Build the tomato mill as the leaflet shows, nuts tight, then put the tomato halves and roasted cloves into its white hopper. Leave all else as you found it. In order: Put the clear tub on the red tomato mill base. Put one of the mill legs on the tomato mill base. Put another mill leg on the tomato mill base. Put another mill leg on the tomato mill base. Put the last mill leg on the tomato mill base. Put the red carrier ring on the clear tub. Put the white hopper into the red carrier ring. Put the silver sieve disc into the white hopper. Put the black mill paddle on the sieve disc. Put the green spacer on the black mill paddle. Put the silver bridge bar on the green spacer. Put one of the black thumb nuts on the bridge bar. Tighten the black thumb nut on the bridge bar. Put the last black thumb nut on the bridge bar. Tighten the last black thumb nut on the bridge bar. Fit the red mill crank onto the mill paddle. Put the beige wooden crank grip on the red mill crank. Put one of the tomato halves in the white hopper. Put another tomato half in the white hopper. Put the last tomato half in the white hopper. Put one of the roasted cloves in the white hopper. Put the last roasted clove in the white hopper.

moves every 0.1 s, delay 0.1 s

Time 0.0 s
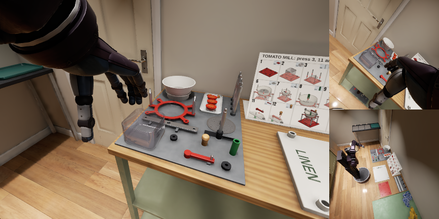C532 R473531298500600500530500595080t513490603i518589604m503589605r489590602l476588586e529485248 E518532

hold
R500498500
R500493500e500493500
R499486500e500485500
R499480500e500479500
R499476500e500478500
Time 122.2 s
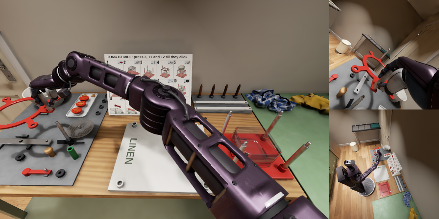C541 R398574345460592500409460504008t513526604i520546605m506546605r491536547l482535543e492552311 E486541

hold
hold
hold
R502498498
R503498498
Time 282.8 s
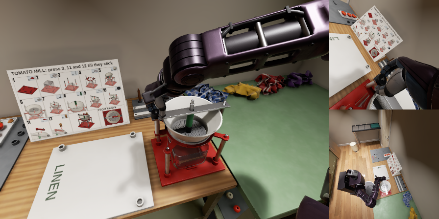C541 R488569327501600500429501570031t513517605i520561605m505561605r492534553l482533548e571516299 E486541

R500500501500447501500r500500502l500500501e511551521
R501500501500447500500l500500502
R499500499499445500500t500505500i500495500m500495500
R498500498499445500500
R498500499499456501500t500505500i500495500m500495500
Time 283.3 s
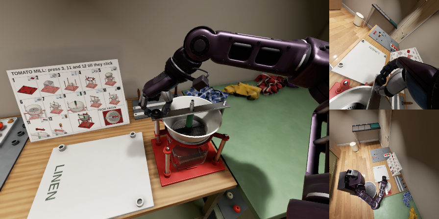C541 R488569328501600500401501489030t512518605i520560605m505561605r492534555l482533550e571533307 E486541

R498500499499477500500t500505500i500497500m499500500
R500500498500505500500t501507498i500496499m500497499e504496497
R500499498501533499500t502525491i498487496m499489496r500500498l500500498e521488485
R500500498500550499500t505539480i497479492m499481491
R499499498500555500500t507541475i497476490m499479489r500500497l501500498
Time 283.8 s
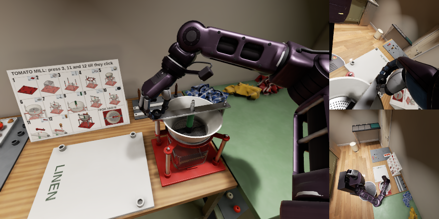C541 R488569328501600500402501480019t511524604i520556605m505555605r492534555l482533549e571533307 E486541

R499499498500555501500t509541475i497475489m500479489l501500498e513474480
R498499498501554501500i494475489r500500498
R498498498501555500500i490478490m497478489r500500498l500500498
R498499499500556500500t513540475m498479489r500500498l500500498
R498499499500556500500e467466499
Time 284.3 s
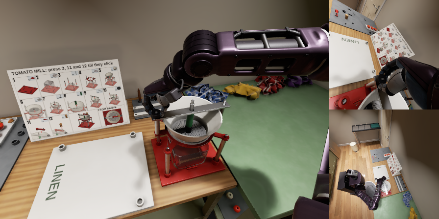C541 R488569328501600499424501565016t507526603i522554605m505555604r492534552l483533547e572521301 E486541

R498499499501557500500t515540475r500500498l500500498e453455493
R497499499501556499500e440445481
R498499499501557499500t516541474r500500498l500501498e430446474
R499499499501557499500t517541474i491478489m497478489r500501498e431461475
R499499500500557499500e434477480
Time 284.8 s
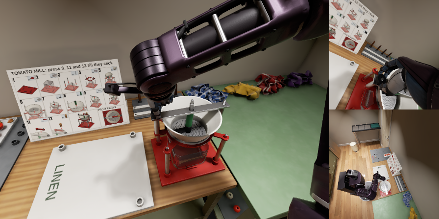C541 R488569328499600500526500596015t507526603i525552605m507554604r492534549l482534544e539495293 E486541

R499499500500548499500t511528488i493485494m498487494
R499499500500527500500t500506498i500497499m502498499r500499501l500500501e473497495
R499499501500500500500t497499499i502500499m503503500r500499501l500499501
R499499501500471500500t497498499i502502499m502505500
R499499500500451500500t500493500i501507500m501509500r500500501
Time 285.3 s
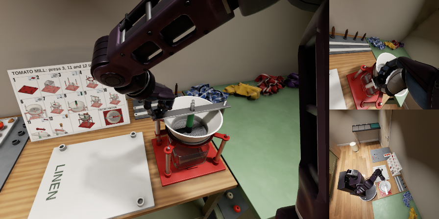C541 R489569328500600500570500571019t508523604i524554605m506554604r492534549l482534544e527492289 E486541

R500500499500444500500t503494500i498508500m500510500r500500503l500500503e558513510
R499500498500443500500t505494501i497505501m499507501r500499503l500499503e566528518
R499500499500444500500t504499501i496502501m498499501r500499503e565538518
R499500500500444500500i497500501l501499502
R500500499500445500500t501502500r500500502
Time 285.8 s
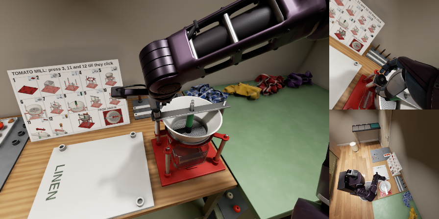C541 R488569328500600500471500596034t512516604i522562605m506564605r492533552l482532547e562505296 E486541

R499500499500447500500e538541509
R498500500500448501500i499500500l500500501e529548515
R498500501499448501500r499500501e518553520
R500501501499448500500
R500501500499447500500t500504500i500494500m500495500r500501502l500501501
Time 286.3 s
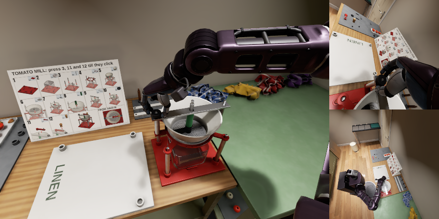C541 R488569328501600500405501530031t512517604i520561606m505561605r492533554l482532549e573528304 E486541

R498500498499446500500l500501501
R498499498499446501500t500504500i500494500m500495500r500501501
R498500499500464501500t500504500i500499499m500500499
R499500499500485500500t500504500
Rt501506499i499494499m500496499
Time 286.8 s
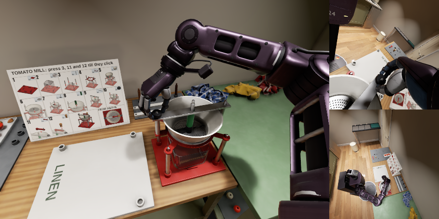C541 R488569328500600500413500451023t512521604i520558606m505557605r492534556l482533550e565536312 E486541

Rt502523492i498484496m499487496r500500498l500500498
R499500499500500500500t505536482i497476492m499479491
Rt504531486i497481493m499483493r500500497l501500498
Rt504531486i497481493m500484493l501501498
Ri496481493r500500498
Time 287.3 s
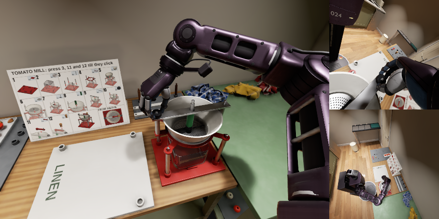C541 R488569328500600500413500450018t512524604i521555605m504554605r492534553l482533548e564537312 E486541

Rt504531485r500500498l500500498
Rt504532485r500500498l500500498
R500500499
Rt504533483i495479492m500483492r500500498l500500498
Rt505534483r500500498
Rt505534482i495478491m500482491l500501498
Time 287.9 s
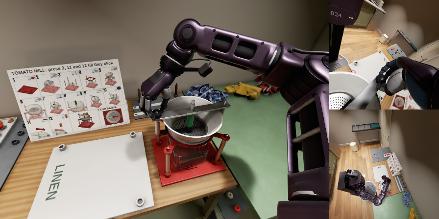C541 R488569328500600500413500450017t512525604i522555606m503554605r492534549l482534544e565537312 E486541

Rt505535482r500501498
R499500499500509500500t504531485i495479492m502485493
R499500499501528500500t503527488i493481493m504488495l500501499e519490487
R499500498501544499500t504525489i492483493m503490495r500501499
R500500498500549500500t504526489i492482493
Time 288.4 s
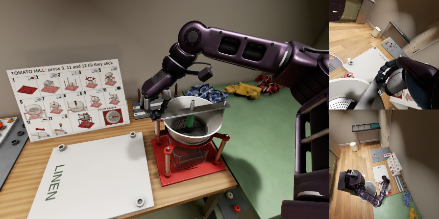C541 R488569328501600500401501484016t511525604i524555606m505553605r492535547l482535543e570533308 E486541

R499500499500540501500t505525490i493482494
R499500499500521501500t504524490i495483494m501490495r499501500
Rt504523491m501490496
Ri496483494
Rt503522491m501491496
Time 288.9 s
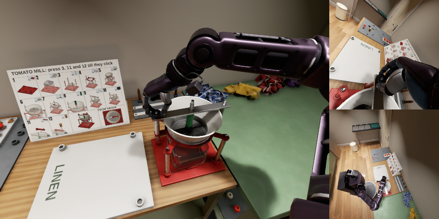C541 R488569328499600500402499521017t513524604i522556606m504552604r491536547l482535542e574530304 E486541

Rt501513496i497491497m501495498
R498500499t500501500i500499500m500499500
Rt500498500i500502500m500502500
Rt500497500i500504500m500504500
Rt500493500i500508499m500509500r500500501l500500501
Rt500493500i498507499m501511500r500498503l500499503
Ri498504499m501507500r501497504l501498505
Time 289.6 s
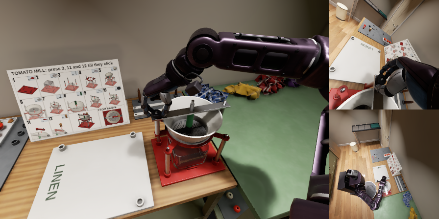C541 R488569328500600500402500521029t513519604i522562606m503558605r491536548l481535543e574530304 E486541

Rt500498500i498500500r500499505l500499503
Rt500506500i499495500m501496500r500500506l501499505
Rt500506500
Ri500495500m501496501r500500503
Rt500504500i500496500m500496500
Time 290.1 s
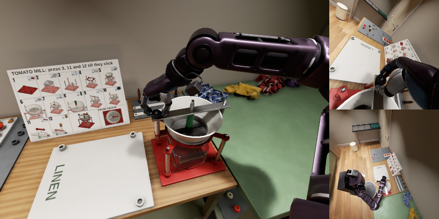C541 R488569328500600500402500521027t513520604i520560605m505560605r491534555l482533550e574530304 E486541

Ri500496500m500496500
Rt500503500i500495500m500495500
R499499499500510499500t500498500i500501500m500496500e501492496
R499500499500529499500t499500500i500499500m500501500
R499500498500543500500t500509498i499495499m500498499r500500499l500500499
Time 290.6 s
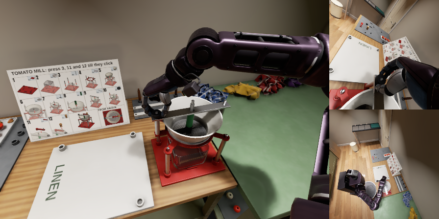C541 R488569328501600500408501539023t513520604i520558605m505555605r491534556l482533550e574526302 E486541

R499499498500549500500t501518495i499490497m500494497r500500497l500500498e488471492
R499499499501541500500t503524492i498488496m500489496
R498499500501522500500i498488496l501500498
Ri498488496r500500498l501500498
Rt506523492r500500498
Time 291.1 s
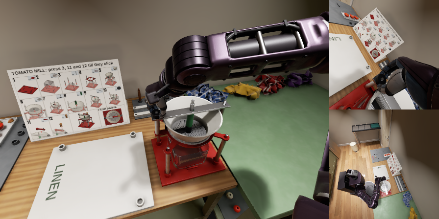C541 R489569328500600500442500581018t510523604i520555605m506554605r492534553l482533548e569517301 E486541

R499498499t505517495i499491498m499494498r500500498l500500498
Rt502509498i499495499m500497499r500500499l500500499
Rt499501500i500499500m500499500r500500501l500500501
Rt499498500i500502500m501502500
Rt499496500i500504500m500504500
Rt500495500i500506500m500507500r500500501l500500501
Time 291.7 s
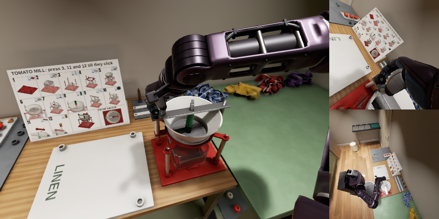C541 R488569328500600500442500581022t511521604i520557605m506555605r492534552l482533547e569517301 E486541

R499500499t501495500m500507500r500500502l500500501
Rl500500501
Rm500502500r500500502l500500501
Rt501500500l500500501
Rt501500500r500500501l500500501
Rt501506500i500495500m500495500r500500501l500500501
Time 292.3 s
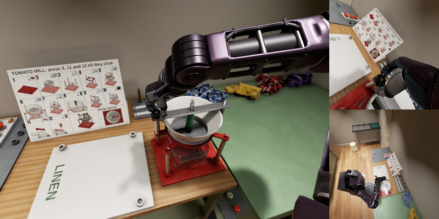C541 R488569328500600500442500581034t512516604i520563605m506563605r492534555l482533549e569517301 E486541

Rt501505500
Rt500505500i500494500m500495500
Rt500504500i500494500m500495500
Rt500499500i500494500m500495500
Ri500499500m500495500
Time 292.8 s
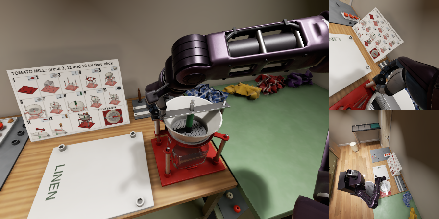C541 R488569328500600500442500581022t513521605i520556606m506555605r492534556l482533550e569517301 E486541

R499500499500509500500t500501500i500497499m500499500
R499500498500528500500t501511498i499494498m499497499r500500499
R499500498500543500500t502519495i498490497m499493497r500500497l501500498e463467496
R498500498500549499500t503525492i498486496m499489495e449453486
R499499499501542499500e452458482
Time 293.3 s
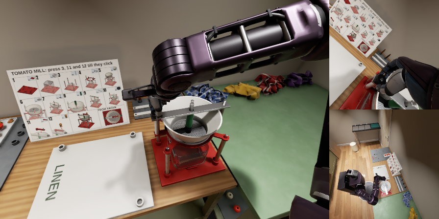C541 R488569328500600499482501598020t511522604i520555605m505554605r492534554l482533549e561510300 E486541

R499499500501522499500m500489495r500500498l500500498
Rt506523492r500500498
Rr500500498l500500498
R499499499500500500500t506518495i497490497m500493497r500500498l500501498
Rt505517495r500500498
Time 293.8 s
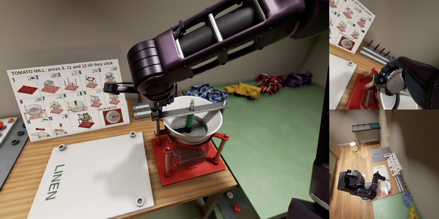C541 R489569328500600500511500599018t511522604i521554606m505553605r492534551l482533546e549500296 E486541

Rr500500498l500501498
Rr500501498
Rt503514496i499491497m499495498
Rt501505499i500497499m500498499r500500501
Rt500499500i500501500m500501500l500500501
Rt500497500i500503500m501503500
Rt500495500i499505500m500505500
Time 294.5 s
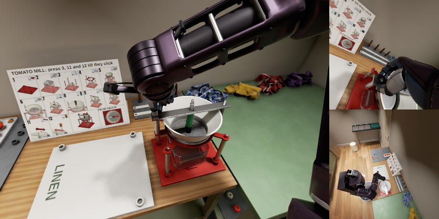C541 R489569328500600500511500599022t512520605i520556606m505554605r492534549l482534544e549500296 E486541

Rt500493500i500509500m500509500r500500502l500500501
Rt500496500i500506500m500507500l500500502
Rt500499500l501499504
Rt501508500i500493499m500495500r500500505l501498505
Rt501507500m500495500
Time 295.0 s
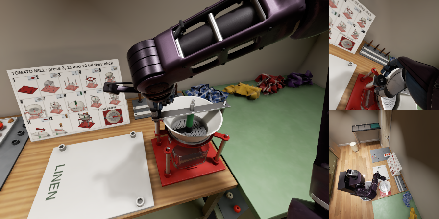C541 R489569328500600500511500599035t512515605i520563606m506563605r492534552l482534547e549500296 E486541

Rt500506500
Rt500501500i500495500m500495500
Ri500496500m500495500
Ri500501500
R499500499500502500500m500495500
